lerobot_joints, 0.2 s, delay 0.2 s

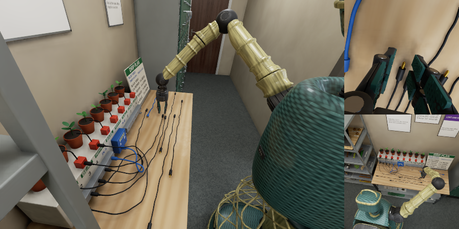R joints 140 36 4 103 -46 -43 99, 708 -457 43, 0 0 -100, -99 -11 0, 30. Torso joints 563. Base. Camera 488 494 652, 13 -82 -55, -98 -17 3
{"j1.pos": 139.9, "j2.pos": 36.0, "j3.pos": 3.9, "j4.pos": 102.8, "j5.pos": -46.3, "j6.pos": -42.9, "j7.pos": 99.1, "grip.pos": 27, "t1.pos": 562.7, "forward.pos": 0.0, "left.pos": 0.0, "turn_left.pos": 0.0}

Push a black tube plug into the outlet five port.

{"j1.pos": 138.0, "j2.pos": 36.3, "j3.pos": 3.7, "j4.pos": 102.0, "j5.pos": -46.8, "j6.pos": -41.5, "j7.pos": 98.7, "grip.pos": 27, "t1.pos": 563.1, "forward.pos": 0.1, "left.pos": 0.0, "turn_left.pos": 0.0}
